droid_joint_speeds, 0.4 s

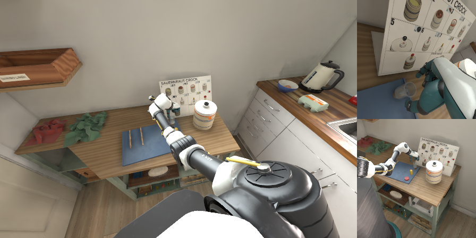R joints 42 2 51 -31 -74 63, 623 -340 921, 0 0 -100, 49 -87 0, 36, tips 15 11 124, 15 82 125, 7 43 74, -10 40 66, -21 39 59. Torso joints 431. Base. Head -32 46. Camera 62 -46 1535, 59 -36 -72, -53 -85 0

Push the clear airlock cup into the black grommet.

[0.00, 0.00, -0.27, -0.07, 0.22, 0.16, 0.62, 0.000, 0.000, 0.000, 0.000, 0.000, 0.000, 0.000, 0.000, 0.000, 0.000, 0.000, 0.000, 0.000, 0.000, 0.000, 0.000, 0.000, 0.000, 0.000, 0.00, 0.00]
